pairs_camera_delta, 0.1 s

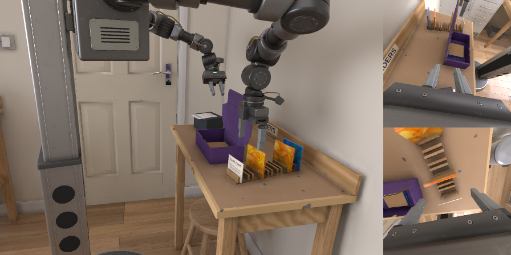R 196 41 920, -1 95 32, 33 31 -89, 110. L 126 -166 1326, 16 85 -50, -97 4 -23, 35. Base. Camera 1260, 4 -95 -31

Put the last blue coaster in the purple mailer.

R: position x=+52 y=+6 z=+0 rotation rx=-0.7 ry=-4.3 rz=+0.2 grip=+1 | L: position x=+0 y=+0 z=+1 rotation rx=-0.1 ry=+0.0 rz=+0.0 | base forward=+0 left=+0 turn_left=+0.0
